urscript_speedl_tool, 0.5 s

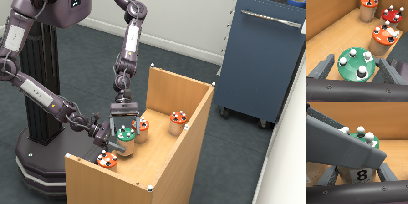R -18 1048 1160, 94 24 -24, -25 0 -97, 70. L -19 992 1163, 15 62 -77, -98 0 -19, 92. Camera 1109, 5 58 81, 100 -9 0

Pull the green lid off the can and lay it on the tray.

speedl(in_tool([0.001, -0.001, -0.001, 0.00, 0.00, 0.00]), a=5) # right
rq_move(114) # right
speedl(in_tool([-0.001, -0.001, 0.004, 0.00, 0.00, 0.00]), a=5) # left
rq_move(134) # left
